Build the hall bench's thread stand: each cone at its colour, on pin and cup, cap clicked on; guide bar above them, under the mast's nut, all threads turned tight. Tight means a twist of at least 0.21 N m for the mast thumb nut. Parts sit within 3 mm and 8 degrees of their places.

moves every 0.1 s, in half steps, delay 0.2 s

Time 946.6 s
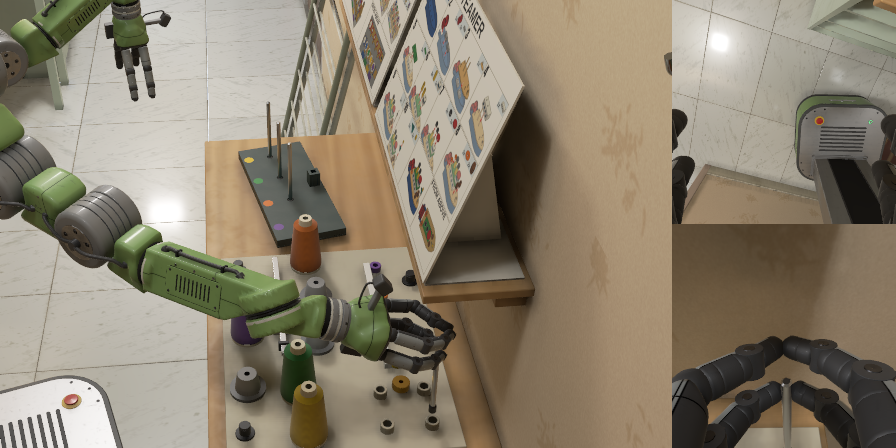C537 R539727493593534512513500401000t518493645i518507645m482511647r482492647e412706526 L392745705500600500539500408126t518574647i518426647m482426647r482574647e337709658

R477482605500502500500
R477488614
R475490617500502500500
R473490616
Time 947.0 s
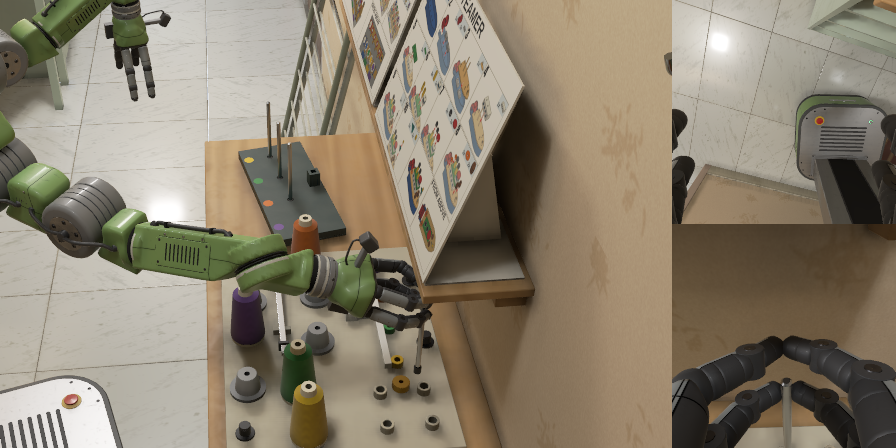C537 R534723512593534510510500401000t518493646i518507646m482511647r482492647e404710538 L392745705500600500539500408126t518574647i518426647m482426647r482574647e337709658

R476492615501502498500
R476494615501502498500
R476494615500502500500
R474494614500502500500
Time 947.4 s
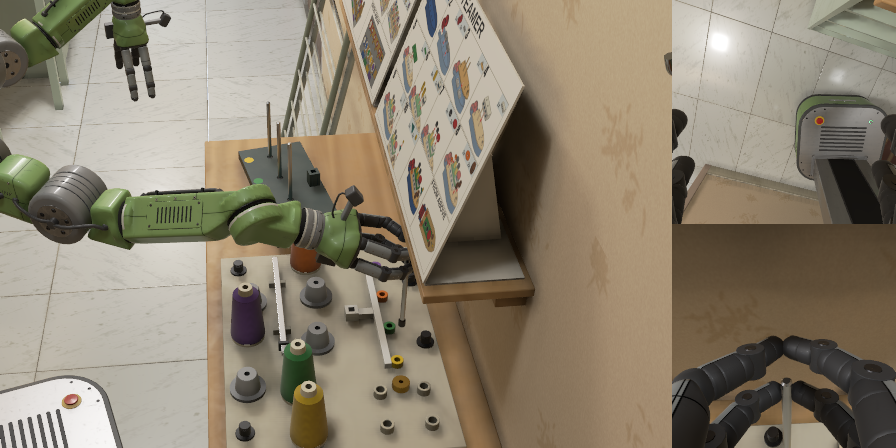C537 R529721535594534508508500400000t518493646i518507646m482511647r482492647e395712548 L392745705500600500539500408126t518574647i518426647m482426647r482574647e337709658

R471496615
R466496613500502500500
R463496609e474510530
R458498606e474514525
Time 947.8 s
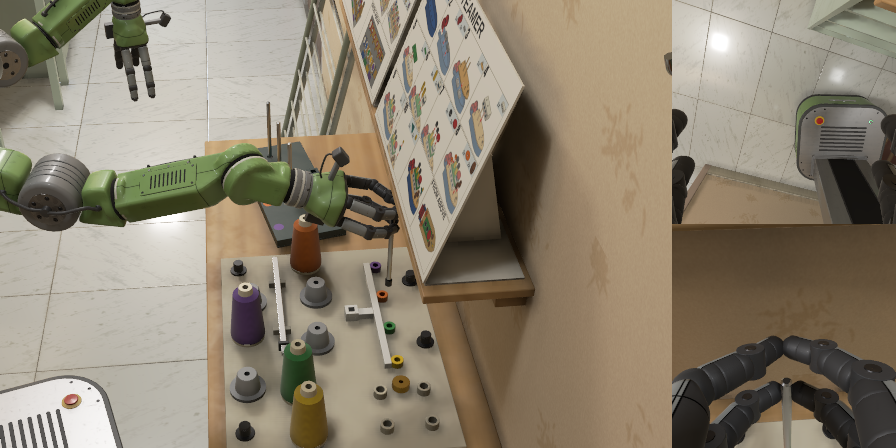C537 R524721559594534506507499400000t518493646i518507646m482511647r482492647e388713556 L392745705500600500539500408126t518574647i518426647m482426647r482574647e337709658

R452500606e471512521
R445500600500498500500e467508517
R438502597500496500500e464508513
R430504590500494500500e461510507
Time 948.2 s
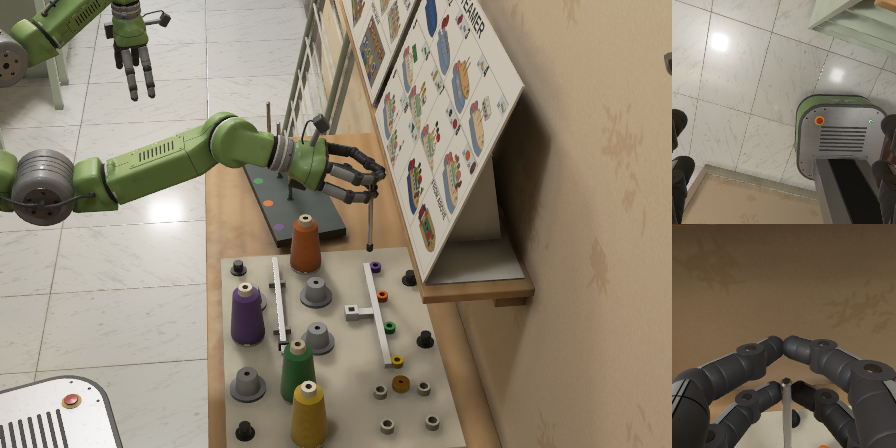C537 R515720582594534506506499400000t518493646i518507646m482511647r482492647e382715561 L392745705500600500539500408126t518574647i518426647m482426647r482574647e337709658

R424506585502494501500
R424512576502494501500
R430518568500494500500
R439526555500494500500
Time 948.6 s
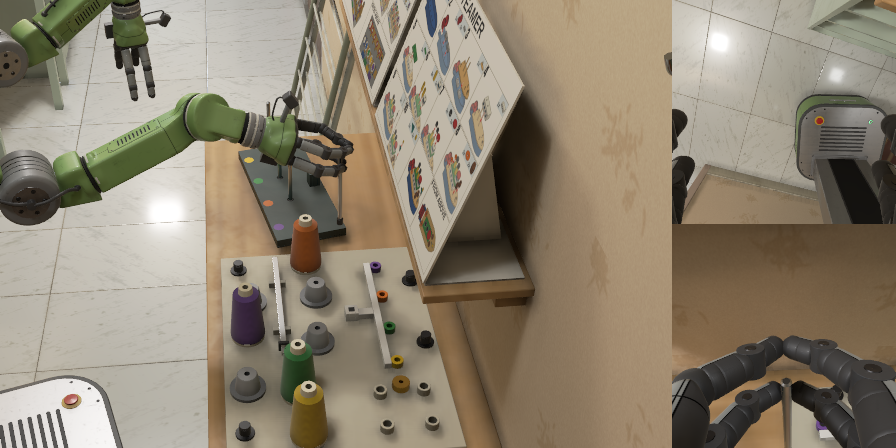C537 R501721600594534509509500400000t518493646i518507646m482511647r482492647e373717561 L392745705500600500539500408126t518574647i518426647m482426647r482574647e337709658

R451528545500494500500
R464528531
R475526519500498500500
R487520509
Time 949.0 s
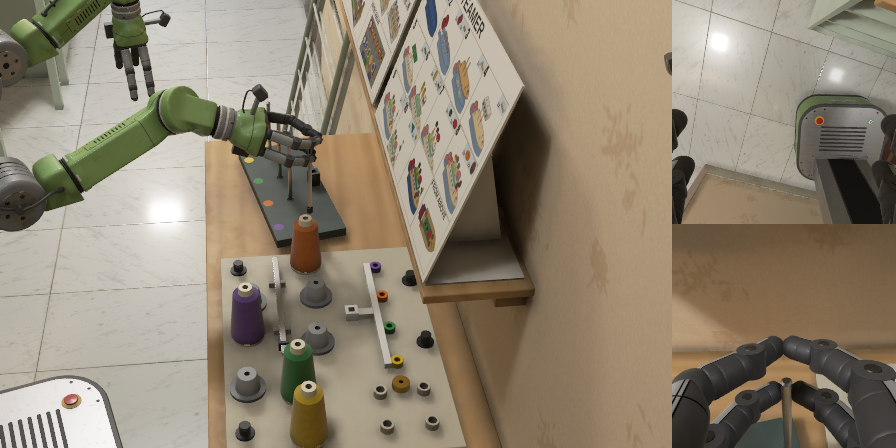C537 R489727612593534512513499401000t518493646i518507646m482511647r482492647e368720560 L392745706500600500539500408126t518574647i518426647m482426647r482574647e337709658

R494514504
R497506501
hold
hold
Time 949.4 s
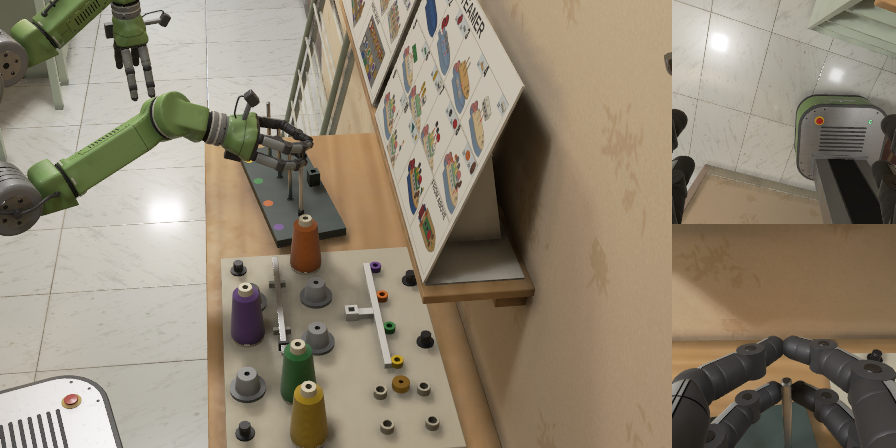C537 R487731614593534513514499401000t518493646i518507646m482511647r482492647e367721560 L392745705500600500539500408126t518574647i518426647m482426647r482574647e337709658

hold
hold
R497500496
R498500495
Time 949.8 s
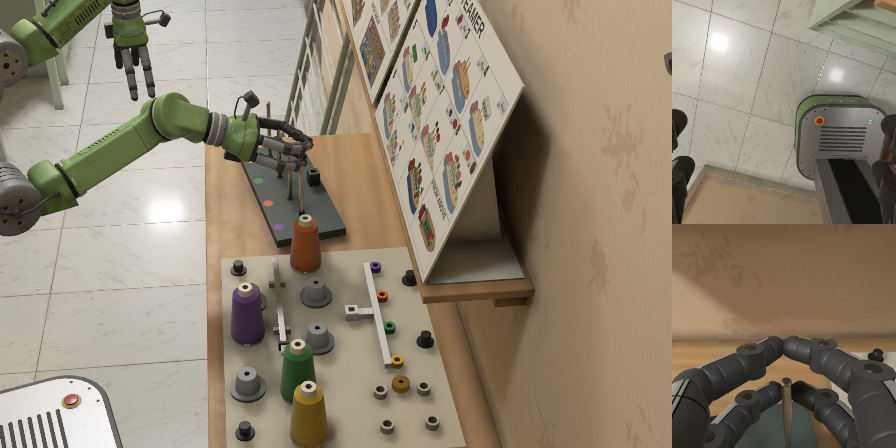C537 R487731614593534513514499401000t518493646i518507646m482511647r482492647e367721560 L392745705500600500539500408126t518574647i518426647m482426647r482574647e337709658

hold
hold
hold
R498502499
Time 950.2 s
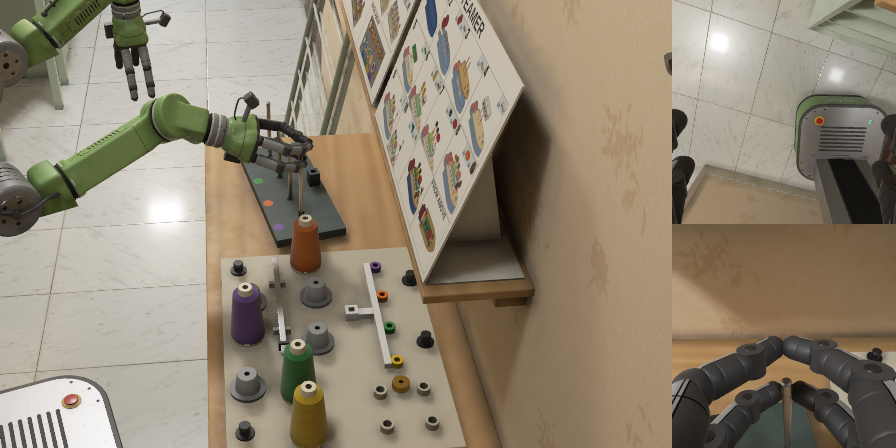C537 R487731613593534513514499401000t518493646i518507646m482511647r482492647e367721559 L392745705500600500539500408126t518574647i518426647m482426647r482574647e337709658

R498504499
R498506499
R499504497
R499506497
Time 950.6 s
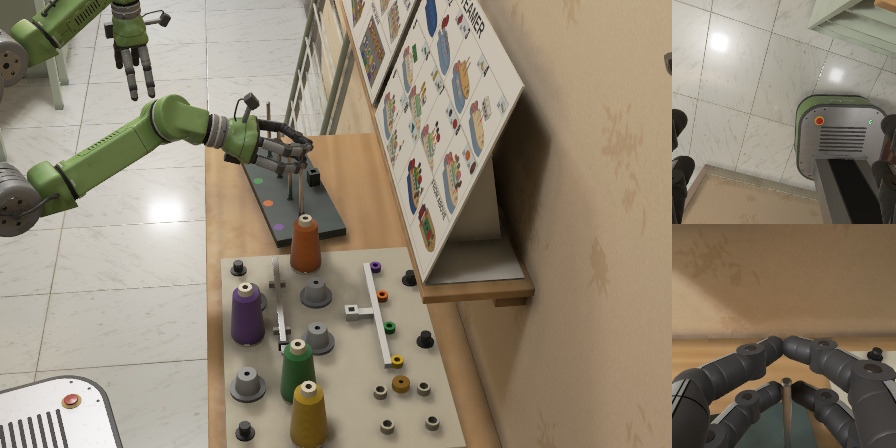C537 R487732613593534513514499401000t518493646i518507646m482511647r482492647e367721559 L392745706500600500539500408126t518574647i518426647m482426647r482574647e337709658

hold
R496504498
hold
hold
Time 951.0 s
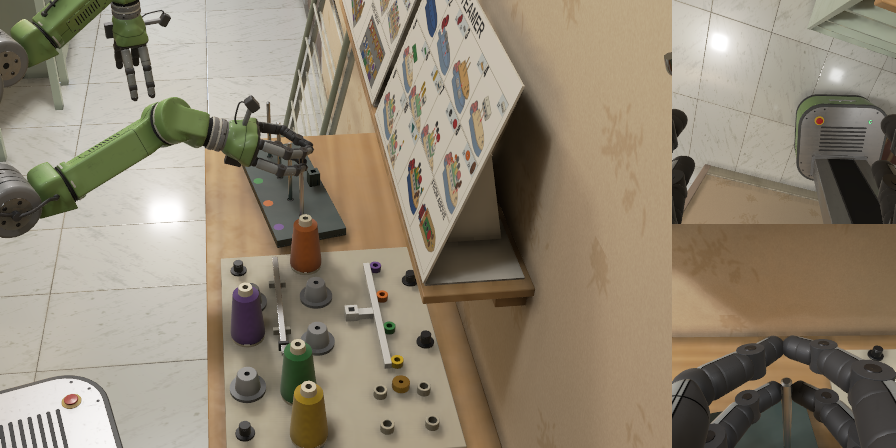C537 R487733613593534513514499401000t518493646i518507646m482511647r482492647e367721559 L392745705500600500539500408126t518574647i518426647m482426647r482574647e337709658

hold
hold
hold
R499496497
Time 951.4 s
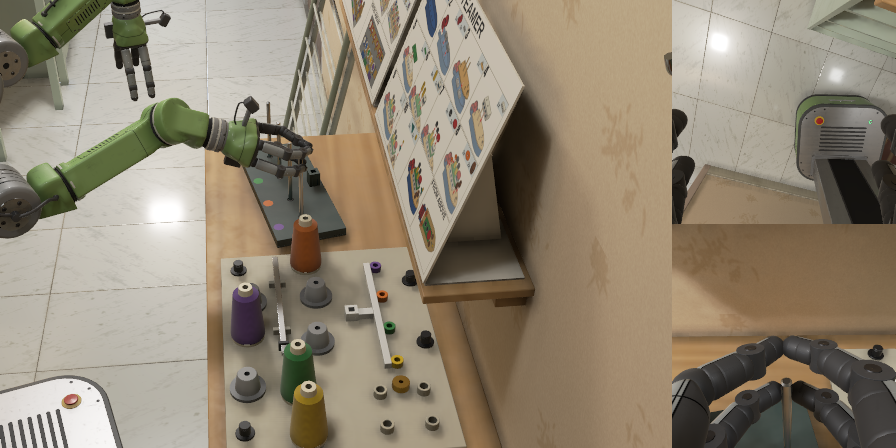C537 R486733613593534513514499401000t518493646i518507646m482511647r482492647e367722559 L392745705500600500539500408126t518574647i518426647m482426647r482574647e337709658

hold
R498500499
R498506499
R498508499
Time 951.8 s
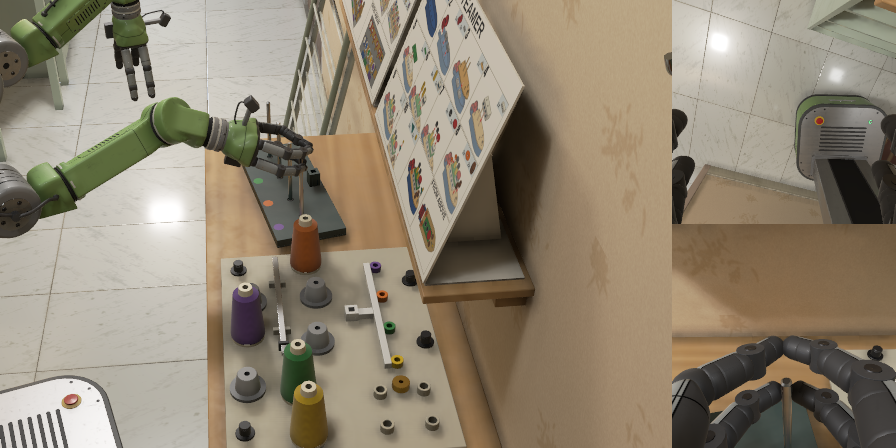C537 R487733613593534513514499401000t518493646i518507646m482511647r482492647e367721559 L392745705500600500539500408126t518574647i518426647m482426647r482574647e337709658

R499508497
hold
hold
hold
